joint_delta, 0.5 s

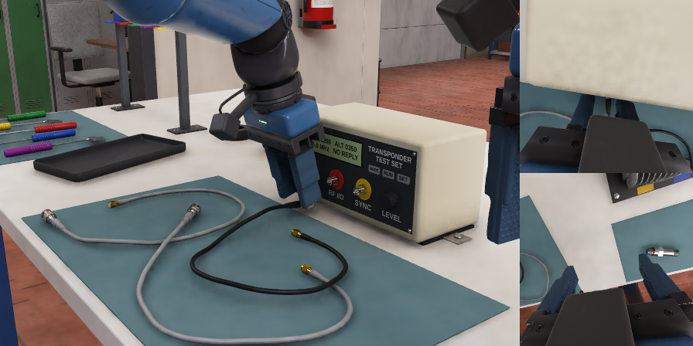R joints -39 21 84 0 -105 39, 454 83 139, 0 0 -100, 0 -100 0, 94. L joints 37 30 47 9 -64 -34, 554 533 27, 27 3 -96, 10 -100 0, 34. Torso joints 831. Base. Camera 137 -112 287, 47 83 -30, 87 -49 -1

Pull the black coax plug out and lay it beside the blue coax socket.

R500501498500501500500 L526403815497280509500 B500500500
